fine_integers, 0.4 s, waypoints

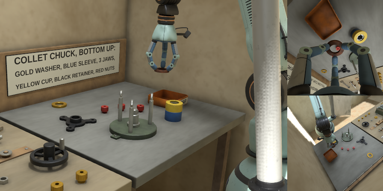R 409 -126 163, 0 1 -100, -49 87 1, 38, tips 0 -26 145, 24 13 146, -25 14 146. Base. Camera -307 941 434, 57 -77 -29, -79 -61 6
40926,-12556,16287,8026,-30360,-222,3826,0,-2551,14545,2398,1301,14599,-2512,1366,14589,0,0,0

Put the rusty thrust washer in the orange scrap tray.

42904,-19436,11233,8020,-30363,-84,2330,0,-749,13745,-101,-93,13198,-15,-27,13287,-4,0,0
